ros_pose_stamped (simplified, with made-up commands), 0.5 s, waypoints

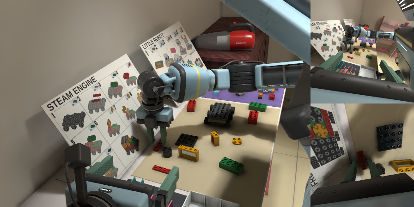R 619 -59 24, -2 0 -100, -99 -15 2, 32. L 416 306 266, 18 -96 -24, -98 -19 0, 110. Base. Camera 182 586 577, 49 -73 -47, -85 -51 -10
right_pose: {position: {x: 0.6194, y: -0.0589, z: 0.0241}, orientation: {x: 0.757, y: -0.653, z: -0.006, w: 0.008}}
right_gripper: {position: 0.0323}
left_pose: {position: {x: 0.4157, y: 0.3059, z: 0.2657}, orientation: {x: 0.605, y: -0.502, z: 0.477, w: 0.394}}
left_gripper: {position: 0.1100}
base: {forward: 0.0000, left: 0.0000, turn_left: 0.000}

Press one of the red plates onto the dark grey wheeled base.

right_pose: {position: {x: 0.6193, y: -0.0591, z: 0.0180}, orientation: {x: 0.757, y: -0.653, z: -0.006, w: 0.007}}
left_pose: {position: {x: 0.4156, y: 0.3060, z: 0.2658}, orientation: {x: 0.605, y: -0.502, z: 0.477, w: 0.394}}
base: {forward: -0.0001, left: 0.0000, turn_left: 0.000}
